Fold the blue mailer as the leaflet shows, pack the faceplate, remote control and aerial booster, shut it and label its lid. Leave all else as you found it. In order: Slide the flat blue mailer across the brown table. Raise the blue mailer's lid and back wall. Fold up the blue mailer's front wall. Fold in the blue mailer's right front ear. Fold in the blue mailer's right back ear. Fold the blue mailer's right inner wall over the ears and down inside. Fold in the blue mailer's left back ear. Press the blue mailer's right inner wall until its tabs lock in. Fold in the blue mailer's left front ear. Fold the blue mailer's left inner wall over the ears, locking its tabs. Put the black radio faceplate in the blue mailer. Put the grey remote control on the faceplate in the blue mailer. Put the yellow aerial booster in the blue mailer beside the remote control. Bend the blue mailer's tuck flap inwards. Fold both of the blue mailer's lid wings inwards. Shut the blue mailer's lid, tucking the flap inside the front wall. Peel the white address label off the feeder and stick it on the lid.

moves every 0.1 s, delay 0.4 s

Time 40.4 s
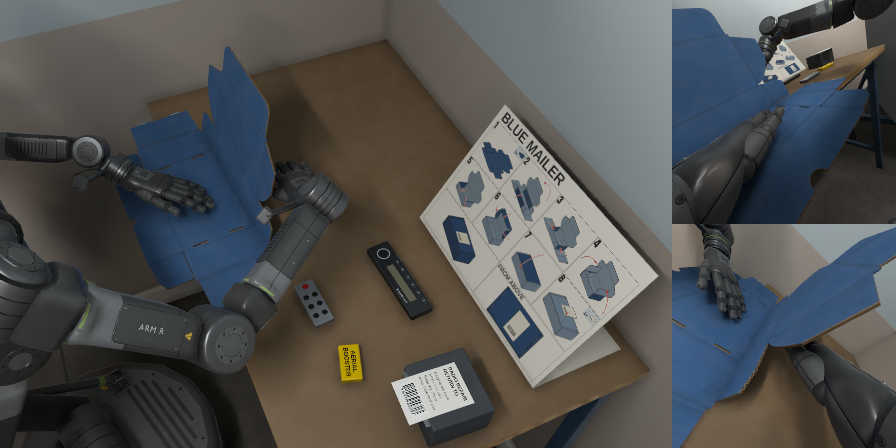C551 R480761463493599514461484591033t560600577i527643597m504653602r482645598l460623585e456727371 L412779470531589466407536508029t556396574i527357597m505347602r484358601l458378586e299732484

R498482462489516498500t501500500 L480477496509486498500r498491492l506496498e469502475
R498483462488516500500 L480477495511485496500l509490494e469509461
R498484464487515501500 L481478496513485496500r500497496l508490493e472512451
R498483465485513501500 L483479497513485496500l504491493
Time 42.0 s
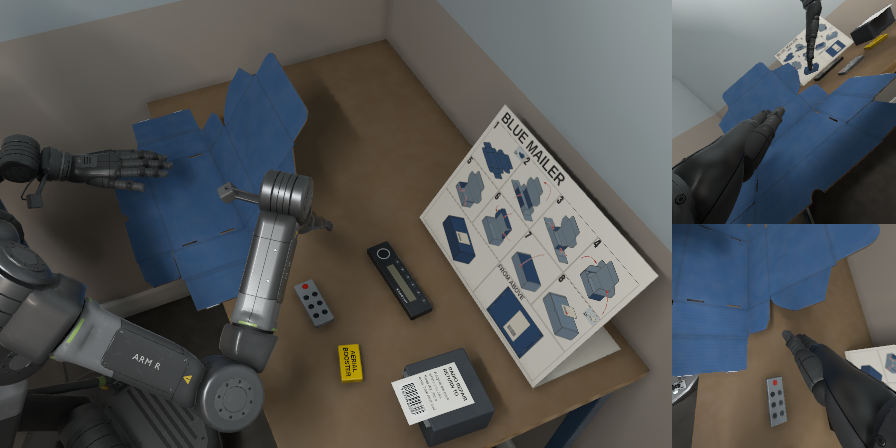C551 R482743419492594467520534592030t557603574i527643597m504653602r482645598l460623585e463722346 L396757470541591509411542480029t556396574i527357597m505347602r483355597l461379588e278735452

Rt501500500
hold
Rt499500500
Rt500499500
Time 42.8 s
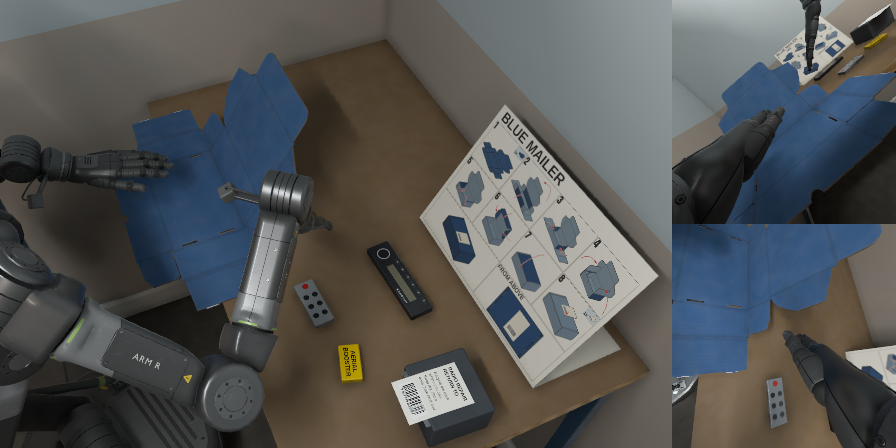C551 R482743420492594467520534592029t556604574i527643597m504653602r482645598l460623585e463722347 L397758470541591509411542480029t556396574i527357597m505347602r483355597l461379588e279735452

L495499500500500499500 B463529489
B456535487
B451538485
B452538485
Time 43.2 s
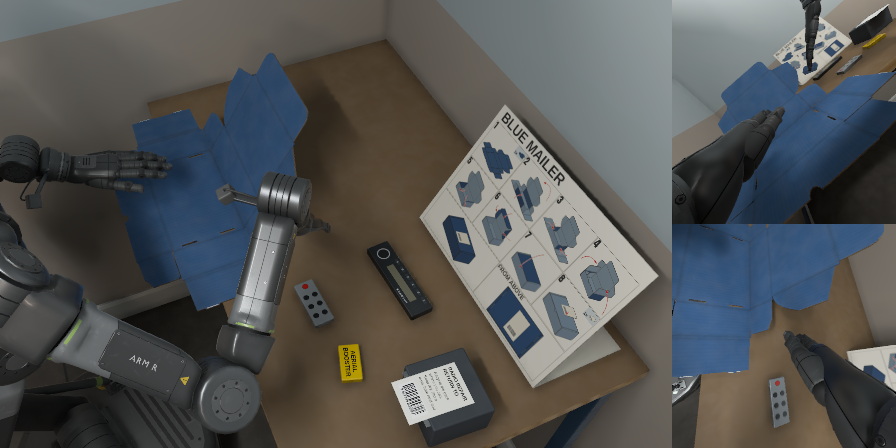C551 R478744418491594467521534592029t555604574i527643597m504653602r482645598l460623585e456722345 L393758469540591509411541481029t556396574i527357597m505347602r483355597l461379588e273735452

B455536486
B463530489
B472522491
B484513495
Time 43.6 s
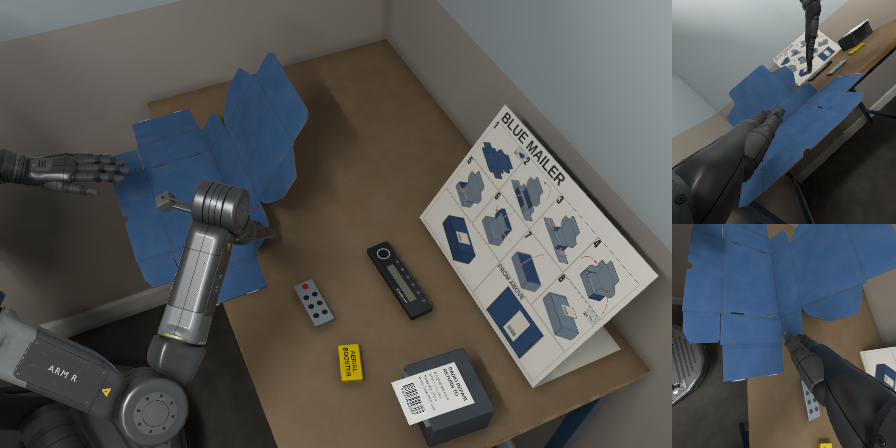C551 R454743413491594467525534591029t555604574i527643597m504653602r482645598l460623585e437722341 L372758467542591507411542484029t556396574i527357597m505347602r483355597l461379588e256734454

hold
hold
hold
hold
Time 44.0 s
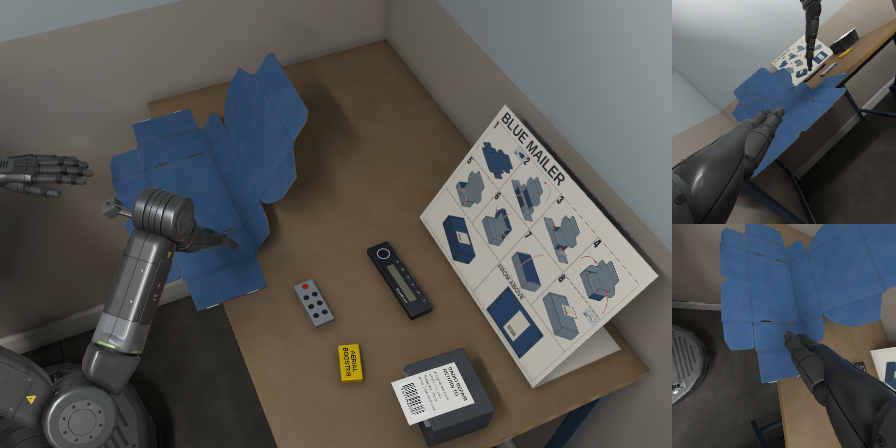C551 R437743409490594468527534590029t555604574i527643597m504653602r482645598l460623585e414722338 L356758466542590506410543487029t556396574i527357597m505347602r483355597l461379588e239735456

hold
hold
hold
hold
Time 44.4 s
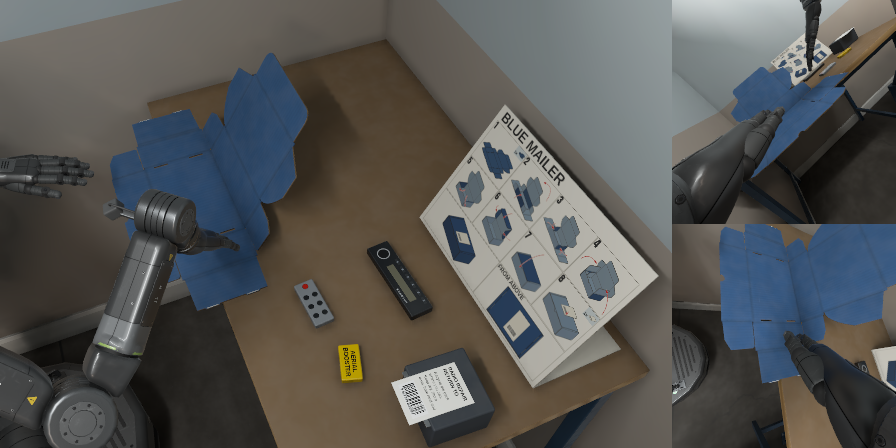C551 R438744409490594468527534590029t555604574i527643597m504653602r482645598l460623585e412722338 L357758466542591506410542487029t556396574i527357597m505347602r483355597l461379588e237735457

hold
Ll500501500
Lt509506503i499504505m500502502r500500501
Lt522529518i498513514m499511510r500505505
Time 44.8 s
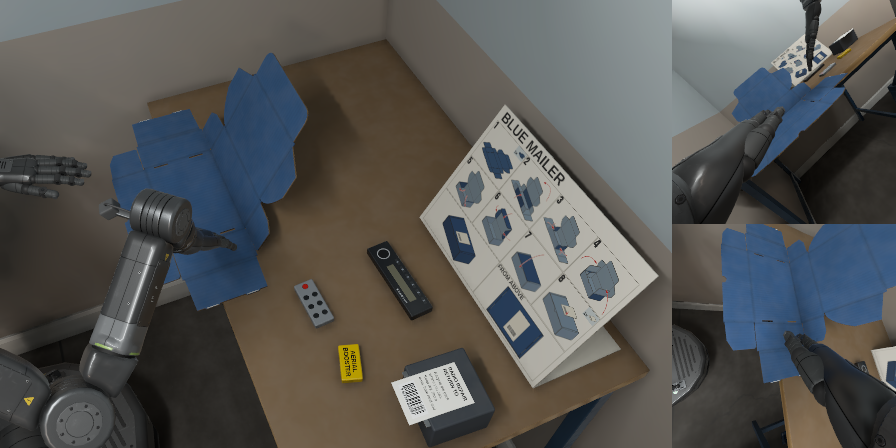C551 R437743409490594468527534590029t555604574i527643597m504653602r482645598l460623585e412722338 L356758466542591506410542487029t556396574i527357597m505347602r483355597l461379588e237735457

Lt516559537i496522520m499526518r502512511l502501501
Lt484583545i496529520m499534518r504525519l506506506
Lt443584533m500528512r504530518l508508507
Lt444560513i498514507m500518506l508510507
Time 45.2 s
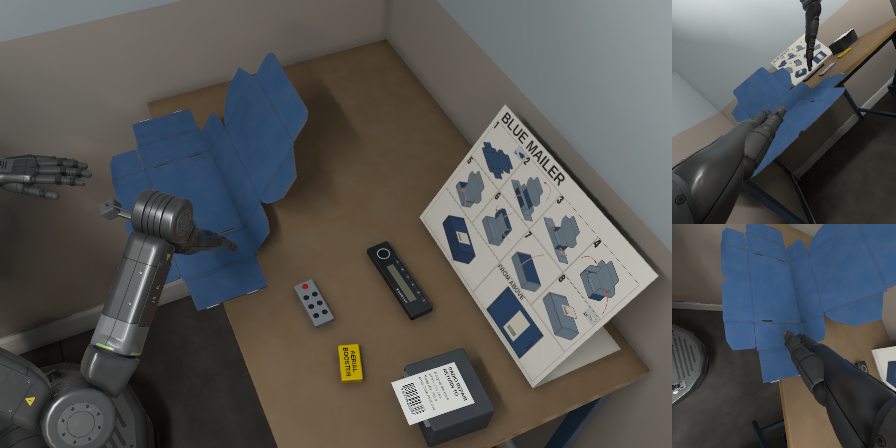C551 R437743409490594468527534590029t555604574i527643597m504653602r482645598l460623585e412722338 L356758466542591506410542487031t561399576i526359600m505348603r483355597l461382591e237735457

Lt468528501i499507503m500512502r501514505l505507505
Lt490514497
Lt494506498
hold
